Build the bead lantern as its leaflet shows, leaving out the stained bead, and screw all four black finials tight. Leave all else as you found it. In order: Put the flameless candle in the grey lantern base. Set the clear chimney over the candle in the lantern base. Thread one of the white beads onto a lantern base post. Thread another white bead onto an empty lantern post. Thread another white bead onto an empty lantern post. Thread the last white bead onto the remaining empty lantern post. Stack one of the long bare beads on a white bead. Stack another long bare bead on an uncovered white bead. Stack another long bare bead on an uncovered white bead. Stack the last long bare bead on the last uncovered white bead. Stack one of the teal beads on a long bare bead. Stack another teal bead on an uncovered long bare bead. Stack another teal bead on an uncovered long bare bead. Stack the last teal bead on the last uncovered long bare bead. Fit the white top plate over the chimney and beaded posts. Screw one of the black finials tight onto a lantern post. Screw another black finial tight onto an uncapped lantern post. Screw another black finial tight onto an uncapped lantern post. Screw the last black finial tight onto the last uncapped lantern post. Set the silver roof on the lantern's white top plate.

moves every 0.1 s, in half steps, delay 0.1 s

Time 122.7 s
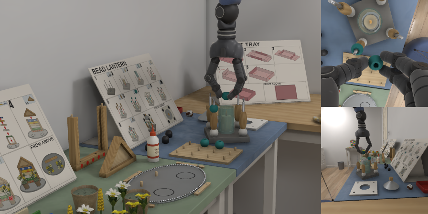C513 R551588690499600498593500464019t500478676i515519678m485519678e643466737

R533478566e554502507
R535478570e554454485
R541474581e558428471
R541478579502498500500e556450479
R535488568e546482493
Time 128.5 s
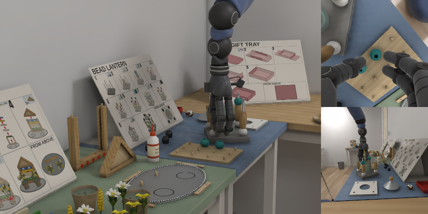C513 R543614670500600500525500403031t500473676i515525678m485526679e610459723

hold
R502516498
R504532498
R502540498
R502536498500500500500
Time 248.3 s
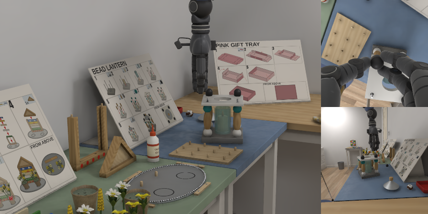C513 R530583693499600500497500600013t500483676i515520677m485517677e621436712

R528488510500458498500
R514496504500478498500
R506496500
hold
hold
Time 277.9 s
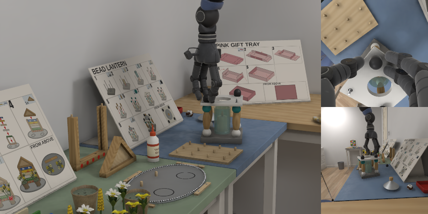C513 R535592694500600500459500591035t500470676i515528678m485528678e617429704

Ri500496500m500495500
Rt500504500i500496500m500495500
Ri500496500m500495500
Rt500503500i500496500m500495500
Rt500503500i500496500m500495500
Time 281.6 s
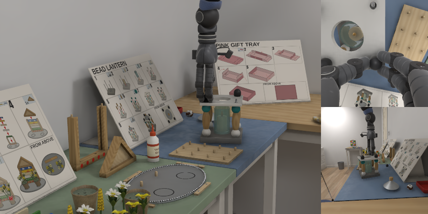C513 R535592696499600500465499406012t500481676i515514676m485516678e629460731

R506500496500554498500
R504498496502528500500i500488495m500477490
hold
R502498498
R502496498500502498500i500491496m500475490
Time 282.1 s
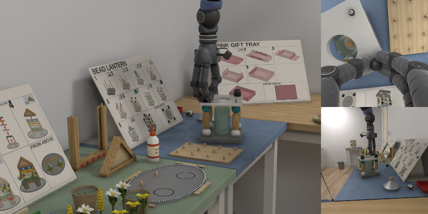C513 R535592696499600500438500421011t500481675i515511676m485519678e629463733

hold
hold
R502500498500532500500
R502502496500566500500
R502502496500580498500
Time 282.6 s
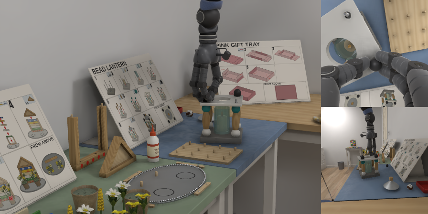C513 R535592695499600500422499437010t500481675i515509675m485519678e630465734

R502502498500576498500i500494497m500476490
R502500500500548498500i500497498
R502498502
R502498502502506498500i500499500m500472489
Rm500470488
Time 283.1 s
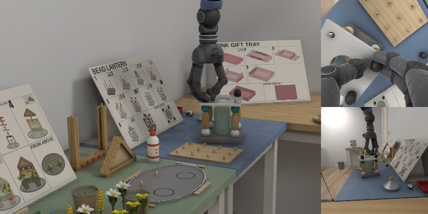C513 R535592695499600499406499467008t500483675i515506674m485521679e630467735

Rm500471489
hold
R504498500t500517492i500499500m500477492
Rt500506498m500492498
Rt500499500i500501500m500501500
Rt500498500i500502500m500502500
R502498500500500498500t500497500i500504500m500502500
Rt500496500i500505500m500503500
Rt500493501i500516502m500504500
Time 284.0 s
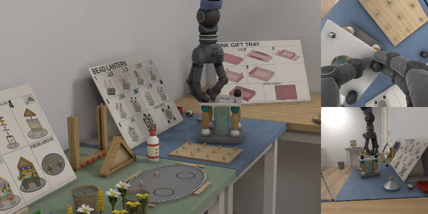C513 R535592695500600500405500468014t500480675i515508675m485525679e629466734

Ri500520503m500504499
Ri500521503
Ri500509502
R504494498i500500501m500499500
R504472498t500499500m500497500
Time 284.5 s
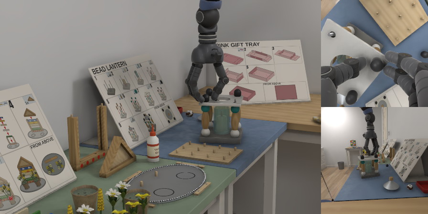C513 R535592695500600500405500468032t500474676i515530678m485528678e629466734

R500450496500498500500
R486442494500486500500
R470454490500470500500i500499500
R448484489500450500500
R432512485500434500500
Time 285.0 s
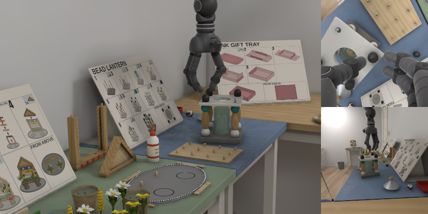C513 R531582694500600500411500454030t500473676i515526678m485526678e626458729

R424532485500428500500
R424542485500426502500
R426548485500424502500
R426552485500424502500
R424558485500426504500
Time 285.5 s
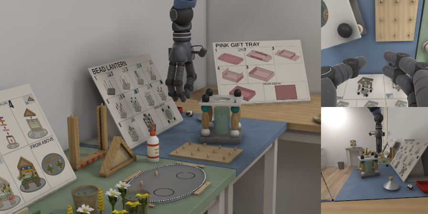C513 R513591691501600500453500412030t500473676i515526678m485526678e606454718

R424562485498426504500
R426566485498426504500
R430568487500430504500
R446562489500444504500
R466548490500464504500
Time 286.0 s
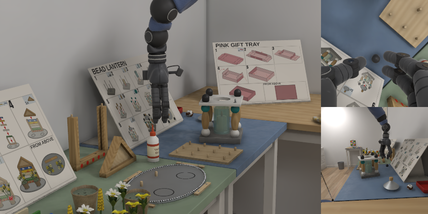C513 R491610687501600500523499403030t500473676i515526678m485526678e579459702

R486524496500482504500
R498506500
hold
hold
R502514496
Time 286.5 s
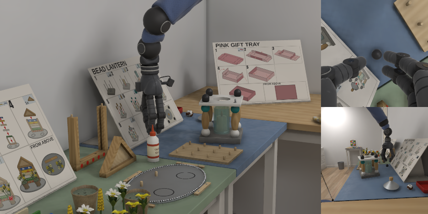C513 R487616686500600500535500406030t500473676i515526678m485526678e576461701

R504532494
R506542494
R504540496
R502532498
R502524498
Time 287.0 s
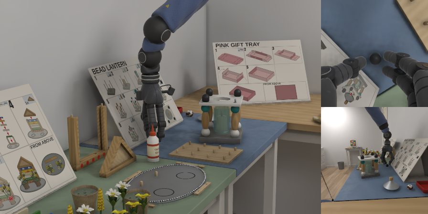C513 R488625686500600500534500406030t500473676i515526678m485526678e572467701

hold
R504500500
hold
hold
Rt500503500i500496500m500496500
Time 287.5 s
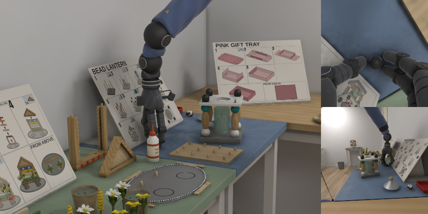C513 R488627686500600500534500406030t500473676i515526678m485526678e572468701

Rt500504500i500495500m500495500
Ri500495500
Rt500504500i500495500m500495500
Rt500504500i500495500m500495500
Ri500495500m500495500
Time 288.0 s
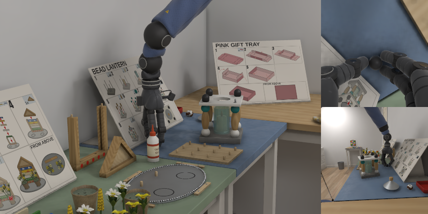C513 R488628686500600500534500406019t500478676i515520678m485520678e572468701

Rt500499500i500495500m500499500
Rt500503499i500498499m500498499
Rt500509497i500495498m500494498
Rt500513495i500493496m500491496
R502492498t500510496i500494497m500493497
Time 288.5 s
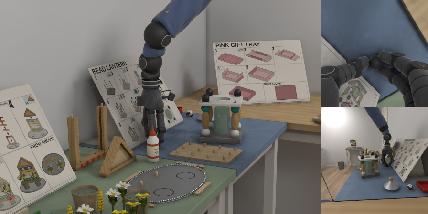C513 R488628686500600500534500406015t500480676i515517678m485518678e572468701

R502472498500498500500t500509497i500493497m500492497
R506444498500494500500
R516416498500480500500t500509497i500492497m500491497e530458504
R530402498500464500500e550460521
R546402501500444500500t500511496i500491497m500490497e558458523
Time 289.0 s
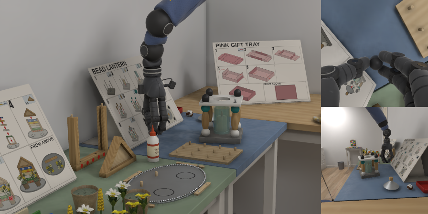C513 R490615686499600500544500410014t500481676i515517677m485517678e577461702

R558414501500430498500t500513495i500490496m500489496e564468531
R562426501502424498500e560468525
R562440501502422498500i500490497
R562450501500420498500
R562456501500422498500
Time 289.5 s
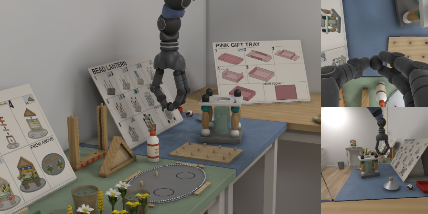C513 R505595687499600500589501455013t500481676i515516677m485517678e595449709

R562460501500422498500e548472509
R562464501500424498500e552492525
R562470503500424498500e552492523
R562472503500422500500
R562474499500422500500
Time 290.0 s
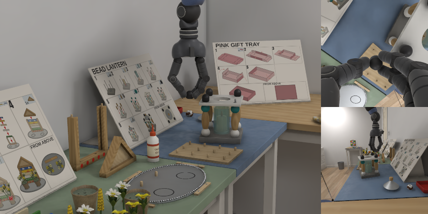C513 R521587688500600500597501524013t500481676i515516678m485517678e611442712

R562474499500422498500
R562478501502422498500
R562482501500424500500
R562484501500424500500
R562484503500422498500e552506523
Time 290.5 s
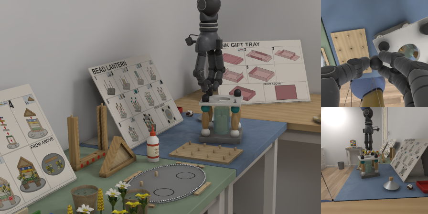C513 R538581689499600500551501586013t500481676i515516678m485517678e628432712

R562486501500422498500e554514529
R562490501500424498500e550502517
R560492501502424500500e544488501
R558496499500426500500
R552502499500438498500
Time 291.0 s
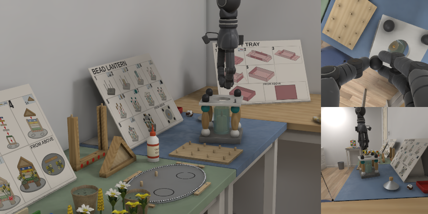C513 R554580690499600500483500599013t500481676i515516678m485517678e643431715

R538508499500454498500
R520506500500474498500
hold
R502498498
hold
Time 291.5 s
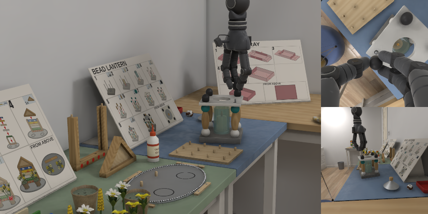C513 R559581690500600500462500592013t500481676i515516678m485517678e646430715

hold
hold
R500510498
R498524498
R496530498
R498526498
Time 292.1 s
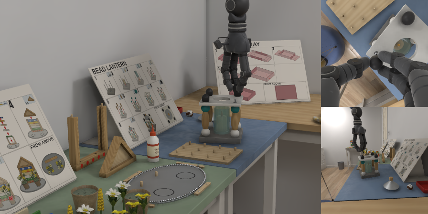C513 R559585690501600500462501592013t500481676i515516678m485517678e642433716

R502520498
R504516498
R502514498
R502514498500506502500
R500508498502540502500
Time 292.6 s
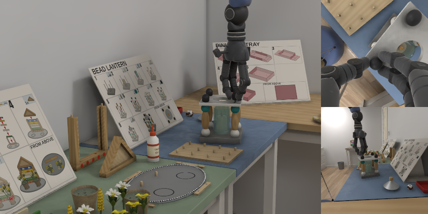C513 R558590690501600500462500592013t500481676i515516678m485517678e640435718

R500502498502576500500
R500498498500594500500e502522516
R500498498500598500500
R500498500500598500500
R500498500500600500500
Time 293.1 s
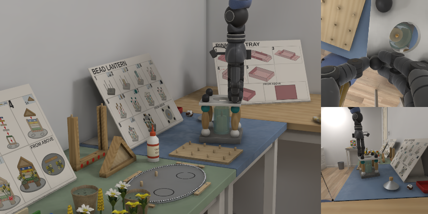C513 R558592690500600500525500597013t500481676i515516678m485517677e640439721

R500498500500598500500
R502498500500598500500
R502498500500598500500
R502498500500598500500e504522516
R502498500500598500500
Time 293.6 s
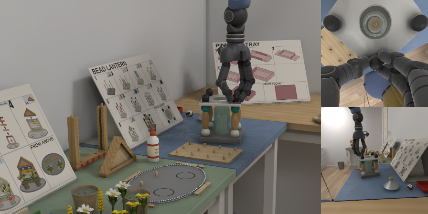C513 R557592691500600500595500532013t500481676i515516678m485517677e643446727

R502498500500598500500
R504498500500598500500
R504498500502600500500
R504498500502598500500
R504498500500598500500
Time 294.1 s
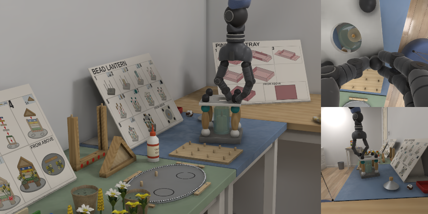C513 R558592691500600500588500453013t500481676i515516678m485517677e645451730

R506498500500598500500
R506498498500598500500e504520510
R506498498500598498500
R504498498500598498500
R506498496500598500500
